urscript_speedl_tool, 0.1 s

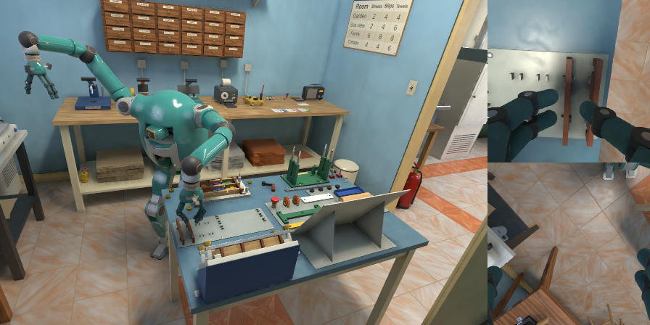R -932 397 1341, 0 100 0, 97 0 -24, 126, tips 0 -75 146, 12 74 147, -12 74 147. L -141 710 882, 0 100 -1, -93 0 -37, 20, tips 0 19 146, 12 -18 147, -12 -19 146. Base. Camera 805, 4 45 89, 100 -9 0

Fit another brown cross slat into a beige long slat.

speedl(in_tool([0.000, 0.000, 0.000, 0.00, 0.00, 0.00]), a=5) # right
rq_move(0) # right
set_thumb([0.000, 0.000, 0.000]) # right
set_index([0.000, 0.000, 0.000]) # right
set_middle([0.000, 0.000, 0.000]) # right
speedl(in_tool([-0.003, -0.006, 0.059, 0.00, 0.00, 0.00]), a=5) # left
rq_move(214) # left
set_thumb([0.000, 0.000, 0.000]) # left
set_index([0.000, 0.000, 0.000]) # left
set_middle([0.000, 0.000, 0.000]) # left
set_base([0.000, 0.000, 0.00])
